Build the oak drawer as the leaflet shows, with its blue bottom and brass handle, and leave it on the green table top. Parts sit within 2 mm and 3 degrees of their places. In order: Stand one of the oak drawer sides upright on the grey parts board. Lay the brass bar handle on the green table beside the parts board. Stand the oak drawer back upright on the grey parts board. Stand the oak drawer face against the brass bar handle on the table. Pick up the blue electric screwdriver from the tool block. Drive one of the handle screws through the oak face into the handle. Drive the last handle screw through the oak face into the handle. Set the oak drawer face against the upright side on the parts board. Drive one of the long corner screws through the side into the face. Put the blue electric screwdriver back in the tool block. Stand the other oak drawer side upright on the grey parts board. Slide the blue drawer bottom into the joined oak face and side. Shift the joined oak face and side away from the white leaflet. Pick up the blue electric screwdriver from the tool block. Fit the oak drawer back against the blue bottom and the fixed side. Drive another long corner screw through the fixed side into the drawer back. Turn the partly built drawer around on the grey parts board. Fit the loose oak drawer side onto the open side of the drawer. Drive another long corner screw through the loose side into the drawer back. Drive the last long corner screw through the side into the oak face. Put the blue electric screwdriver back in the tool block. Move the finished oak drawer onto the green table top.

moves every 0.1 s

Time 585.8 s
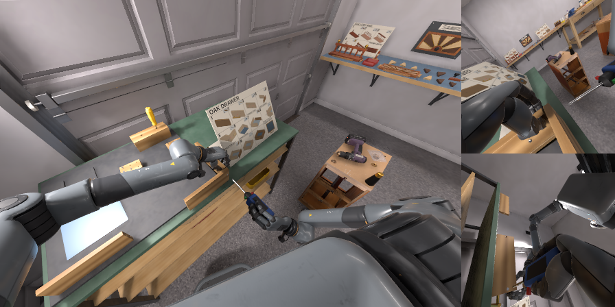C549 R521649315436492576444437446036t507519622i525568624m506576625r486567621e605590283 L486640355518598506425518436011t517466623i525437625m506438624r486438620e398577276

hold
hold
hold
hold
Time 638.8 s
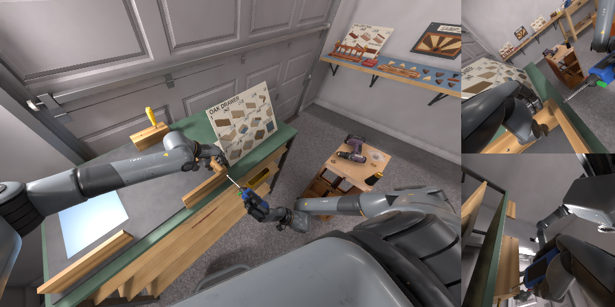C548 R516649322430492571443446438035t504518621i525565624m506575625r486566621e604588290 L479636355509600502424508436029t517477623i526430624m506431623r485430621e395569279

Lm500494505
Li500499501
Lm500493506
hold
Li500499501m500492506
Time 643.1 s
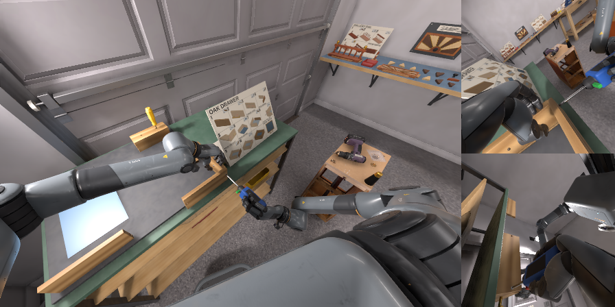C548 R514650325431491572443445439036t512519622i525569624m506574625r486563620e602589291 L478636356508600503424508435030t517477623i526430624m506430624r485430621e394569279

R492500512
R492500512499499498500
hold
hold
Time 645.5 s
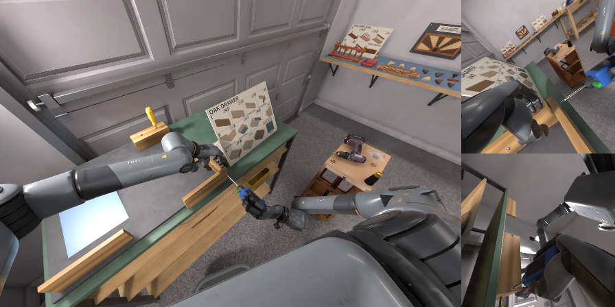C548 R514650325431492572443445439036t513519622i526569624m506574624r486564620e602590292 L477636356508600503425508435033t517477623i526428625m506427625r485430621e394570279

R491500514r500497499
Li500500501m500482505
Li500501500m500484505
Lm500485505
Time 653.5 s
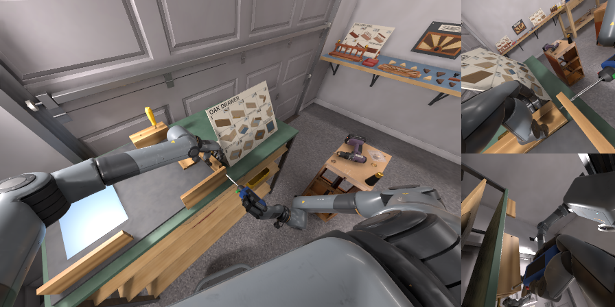C549 R515650324430492571444445438036t512519622i526569625m506575625r486564620e603589290 L477641365507600497424503435031t517477623i526430624m506430625r485430621e403570284

hold
hold
hold
hold
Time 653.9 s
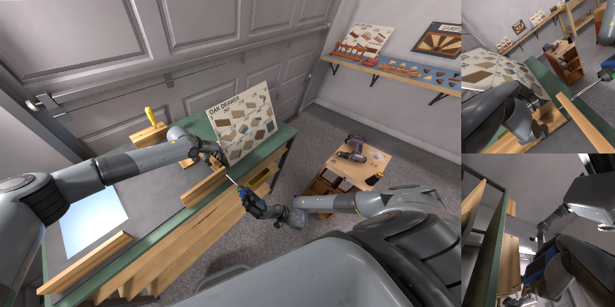C549 R515650324430492571444445438036t512519622i526569625m506575625r486564620e602589290 L477641365507600497424503435031t517477623i526430624m506430625r485430621e403570284

L500501501
hold
L499501501
hold
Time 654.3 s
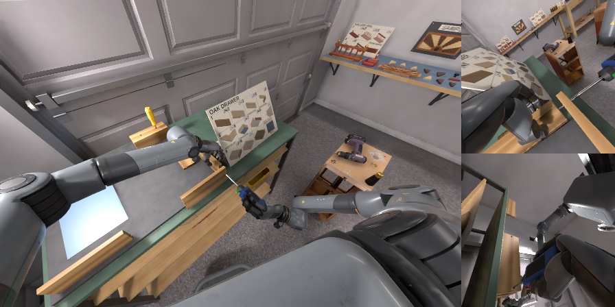C549 R515650324430492571444445438036t512519622i526569625m506575625r486564620e602589290 L477641365507600497424503435031t517477623i526430624m506430625r485430621e403570284

hold
hold
Lt500496500i500504500m500506499r500505500
hold
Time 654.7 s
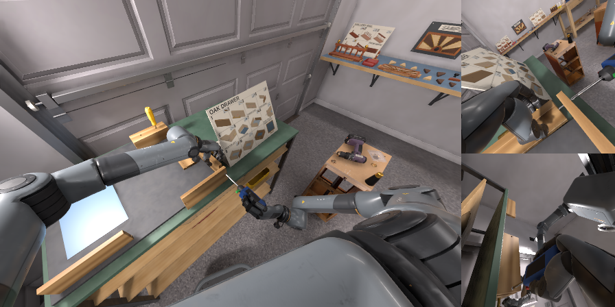C549 R515650324430492571444445438036t512519622i526569625m506575625r486564620e602589290 L477641365507600497424503435026t517475623i525432624m506433625r486432621e403570284

Li500504500m500506499r500505500
Lt500497500i500504500m500505500r500505500
Lt500497500i500504500m500504500r500505500
Lt500497500i500504500m500504500r500505500
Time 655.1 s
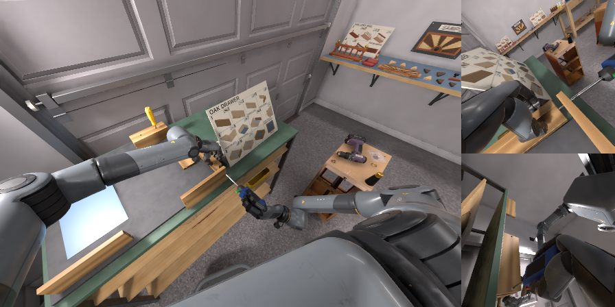C549 R515650324430492571444445438036t512519622i526569625m506575625r486564620e602589290 L477641365507600497424503435018t517471623i525436625m506438625r486439621e403570284

Lt500497500i500504500m500499500r500505500
Lt500496500i500499500r500505500
Lt500493499i500504499m500503499r500502499
Lt502476491i499514495m500509497r500505498
Lt505461480i498524490m500513495r501508497
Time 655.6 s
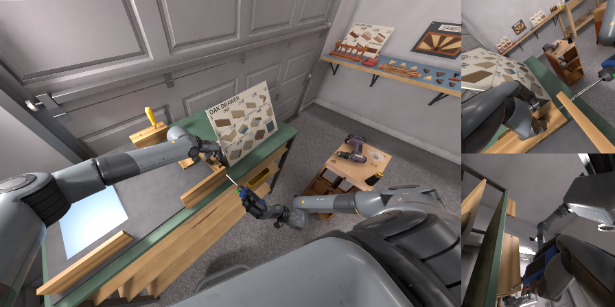C549 R515650324430492571444445438036t512519622i526569625m506575625r486564620e602589290 L477641365507600497424503435013t517469623i525438624m506439624r486441621e403570284

Lt507457475i498526488m500514494r501508497
Lt507457475i498527487m500515493
Lr501509497
hold
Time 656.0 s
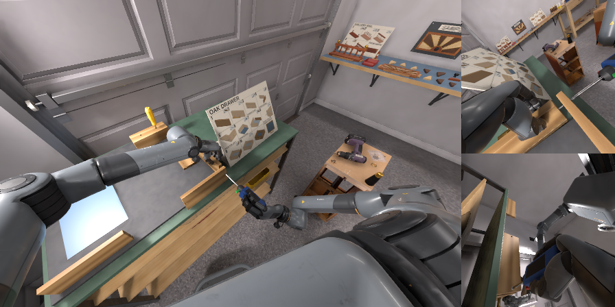C549 R515650324430492571444445438036t512519622i526569625m506575625r486564620e602589290 L477641365507600497424503435011t517467623i525439624m506440624r486441621e403570284

hold
hold
hold
hold
hold
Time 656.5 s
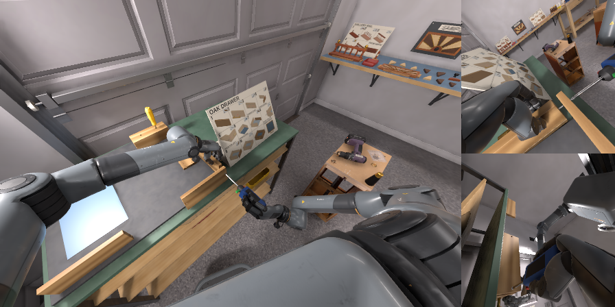C549 R515650324430492571444445438036t512519622i526569625m506575625r486564620e602589290 L477641365507600497424503435011t517467623i525439624m506440624r486441622e403570284

hold
R500501500 L501500499
R501501498 L502500497
R502501497 L503500496
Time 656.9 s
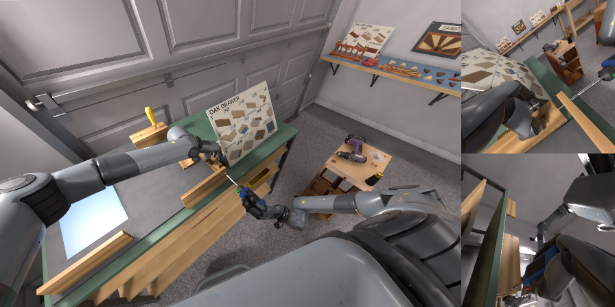C549 R515650324430492571444445438036t512519622i526569625m506575625r486564620e603589290 L477641365506600497424503435011t517467623i525439624m506440624r486441622e403570283

R503500496 L503500496
R503500496 L503500496
R503500496 L503500496
R503500496 L502500496
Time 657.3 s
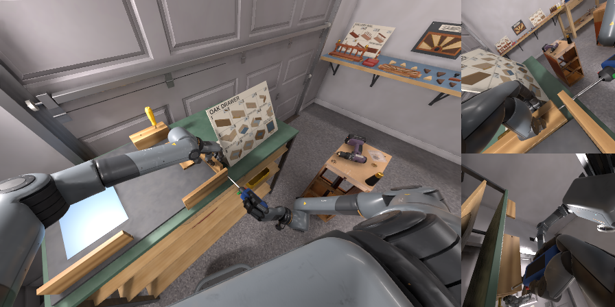C549 R516650322430492571444445439036t512519622i526569625m506575625r486564620e603589289 L478641363507600497424503435011t517467623i525439624m506440624r486441622e403570283

R503500496 L502500496
R502499496 L503500496
R502499496 L503500496
hold
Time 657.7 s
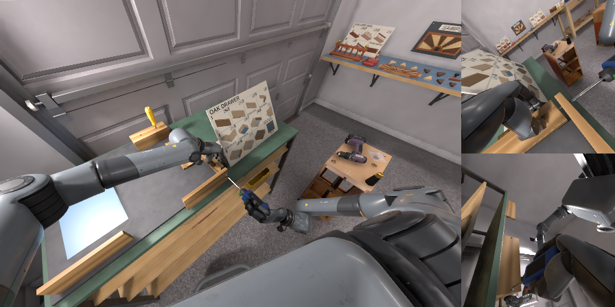C549 R517650321430493571443445439036t512519622i526569625m506574625r486564620e604588288 L479641362507600497424503435011t517467623i525439624m506440624r486441622e402570283

R501499499
hold
hold
L500500499
hold
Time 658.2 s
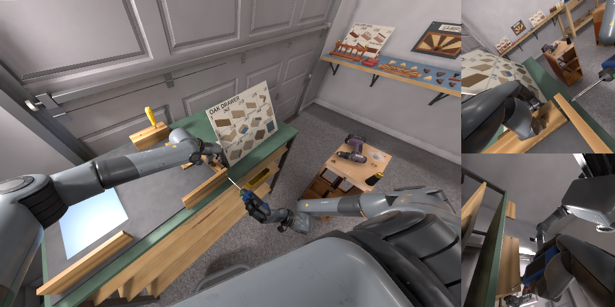C549 R518650320430493571443445439036t512519622i526569625m506574625r486564620e604588288 L479641361507600497424503435011t517467623i525439624m506440624r486441622e402570283

hold
hold
hold
R502499498
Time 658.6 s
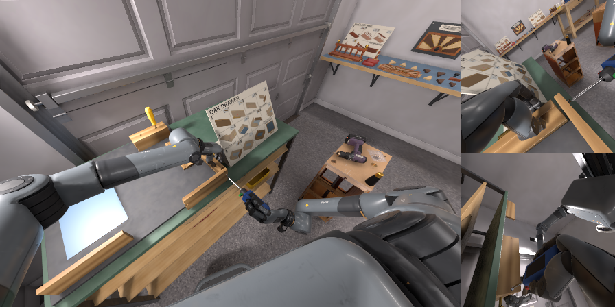C549 R518650320430493571443445439036t512519622i526569625m506574625r486564620e604588288 L479641361507600497424503435011t517467623i525439624m506440624r486441622e402570283

R504499496
R506497494498502500500t508545482
R509495494496505499500
R511491496493510498500
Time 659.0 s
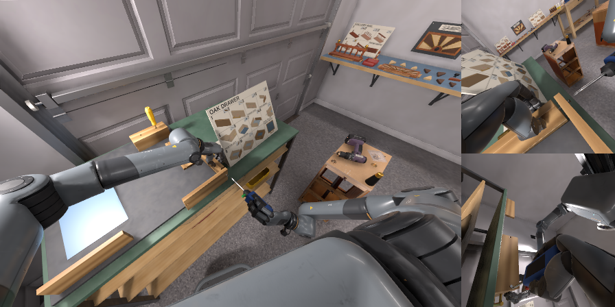C549 R520649319432496574441443443036t512519622i526569625m506574625r486564620e606586287 L479641361507600497424503435011t517467623i525439624m506440624r486441622e402570283

R511486500490514497500
R510484506486519496500
R509483511484523495500
R509486513483524494500
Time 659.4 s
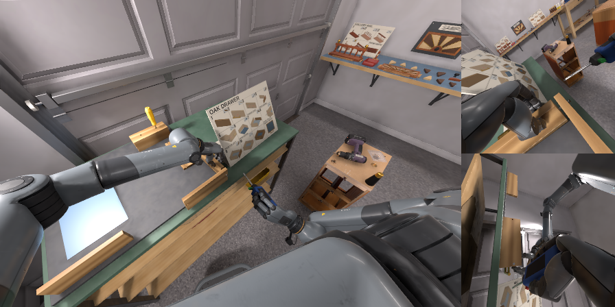C549 R526643323459519589424439478036t512519622i526569625m506574625r486564620e613576282 L479641361507600497424503435011t517467623i525439624m506440624r486441622e402570283

R508491515483523493500
R507497517483522493500
R505501519482522493500
R504504520482520494500
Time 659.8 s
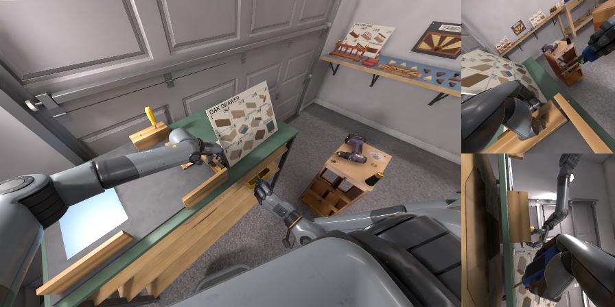C549 R530644330492546588418447520036t512519622i526569625m506574625r486564620e616570278 L479641361507600497424503435011t517467623i525439624m506440624r486441622e402570283

R502506521482519496500
R501507522481518499500
R501505522481516501500
R500502522481515503500
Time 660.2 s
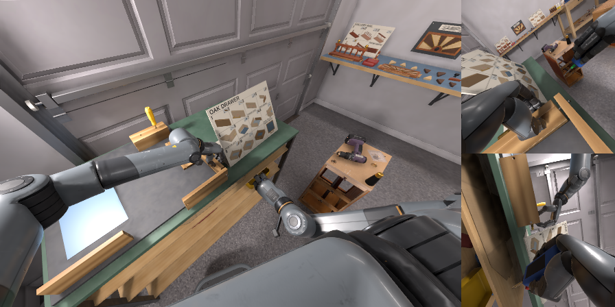C549 R532648339512569571426459553036t512519622i526569625m506574625r486564620e615572278 L479641361507600497424503435011t517467623i525439624m506440624r486441622e402570283

R499500521481514505500
R499497521481512507500
R500495520481511508500
R500494518481510508500
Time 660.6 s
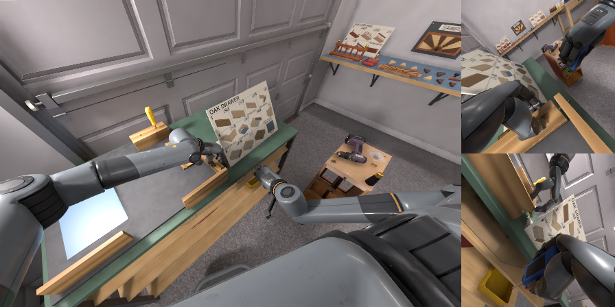C549 R532648346515586548439469573036t512519622i526569625m506574625r486564620e614570281 L479641361507600497424503435011t517467623i525439624m506440624r486441622e402570283

R500493517481509508500
R500492516482509508500
R500492516483508508500 Lt508458476m500516493r501510496
R499494514485507508500
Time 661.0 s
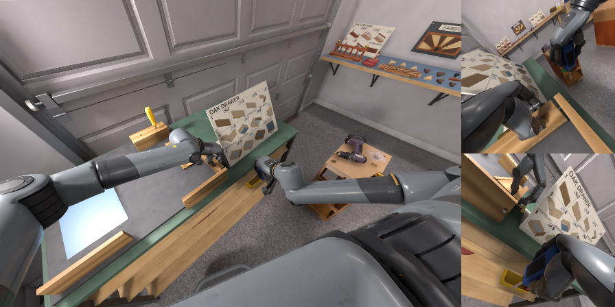C549 R531646352508597521452485587036t512519622i526569625m506575625r486564620e613564287 L479641361507600497424503435011t517467623i525439624m506440624r486441622e402570283

R499496513488506506500
R497501511492504504500e495498511
R495505510495502503500
R494508509
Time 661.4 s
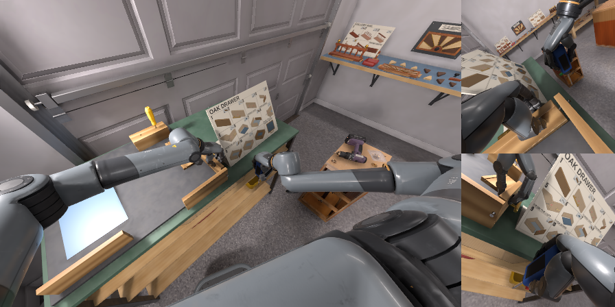C549 R529647357502600506458495591036t512519622i526569625m506575625r486564620e612563291 L480641361507600497424503436011t517467623i525439624m506440624r486441621e402570283

R494508507
R496507504
R497503502
R498501501
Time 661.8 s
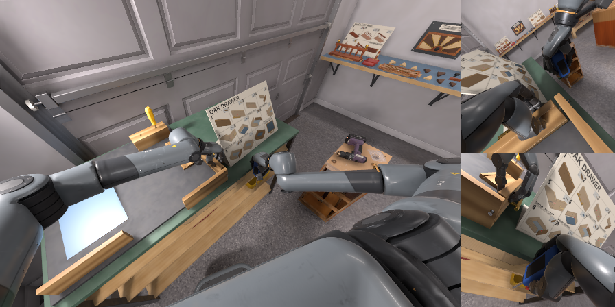C549 R528650359501600506459495591036t512519622i526569625m506575625r486564620e610568293 L479641361507600497424503436011t517467623i525439624m506440624r486441621e402570283

R499499500
hold
hold
hold
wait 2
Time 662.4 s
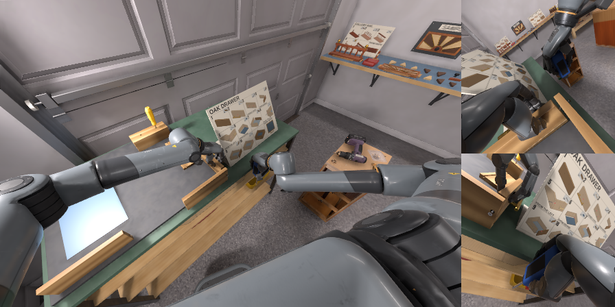C549 R528650359501600507459495591036t512519622i526569625m506575625r486564620e610568293 L479641361507600497424503436011t517467623i525439624m506440624r486441621e402570283

hold
hold
hold
hold
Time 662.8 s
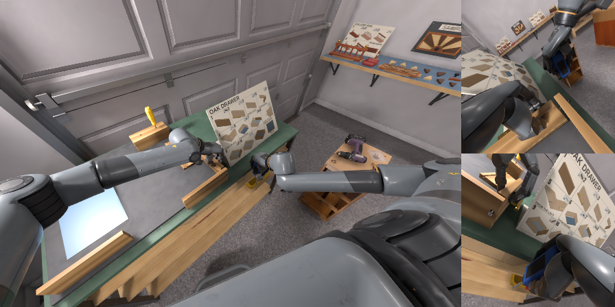C549 R528650359501600507459495591036t512519622i526569625m506575625r486564620e610568293 L479641361507600497424503436011t517467623i525439624m506440624r486441621e402570283

hold
R498497501
R497497503
R497497503
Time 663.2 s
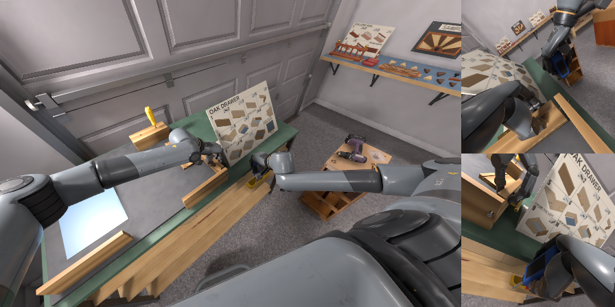C549 R527650360501600507459495591036t512519622i526569625m506575625r486564620e609568293 L479641361507600497424503436011t517467623i525439624m506440624r486441621e402570283

R497498502
R497498502
R497498503
R497498503
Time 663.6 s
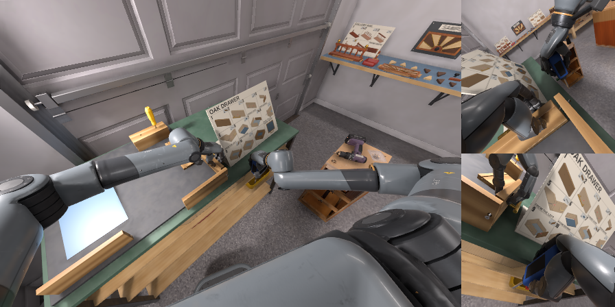C549 R526649361501600507459495591036t512519622i526569625m506575625r486564620e609569294 L479641361507600497424503436011t517467623i525439624m506440624r486441621e402570283

R497499502
R497499502
R498498502
R497498503500500500500
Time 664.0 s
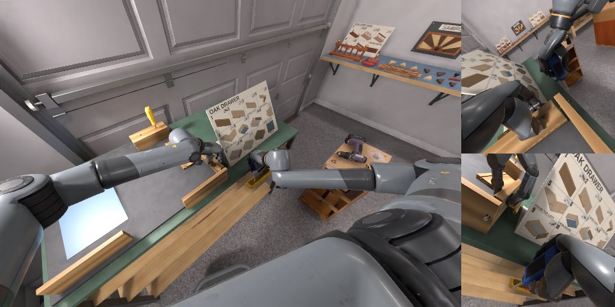C549 R525650362502600506459495591036t512519622i526569625m506574625r486564620e608570295 L479641361507600497424503436011t517467623i525439624m506440624r486441621e402570283

R496498504 Li498526488m500516492
R496498504
hold
R499499500
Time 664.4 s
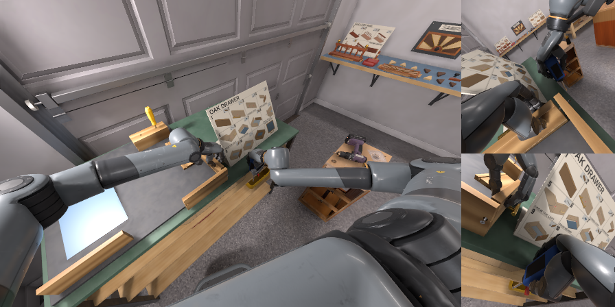C549 R524649364502600506459495591036t512519622i526569625m506575625r486564620e607571296 L480641361507600497424503436011t517467623i525439624m506440624r486441621e402570283

hold
hold
hold
hold
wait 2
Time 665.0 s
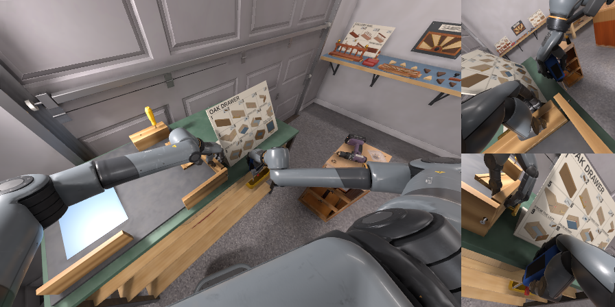C549 R523649364501600506459495591036t512519622i526569625m506575625r486564620e607571296 L480641361507600497424503436011t517467623i525439624m506440624r486441621e402570283

hold
hold
R502498497
R505497494
